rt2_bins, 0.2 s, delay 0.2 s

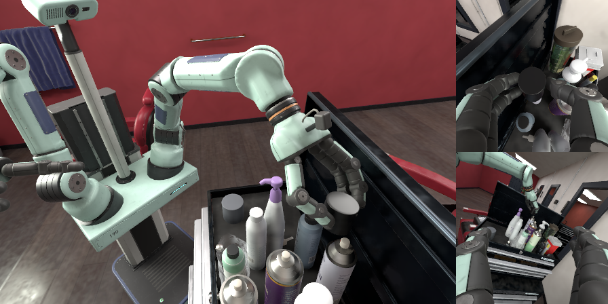R 396 -265 1387, 80 60 -7, 57 -71 41, 152, tips 0 -92 177, 15 90 178, -15 90 178. L 856 62 1347, 72 -15 -68, -22 -98 -1, 43, tips 0 35 176, 15 -31 178, -15 -32 178. Camera 926 -263 1682, -58 57 -58, 73 68 -7

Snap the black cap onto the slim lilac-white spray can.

0 128 128 128 128 128 128 0 128 128 128 128 128 128 128 128 128 132 127 115 128 128 128 205 128 128 128 128 128 128 128 128 128
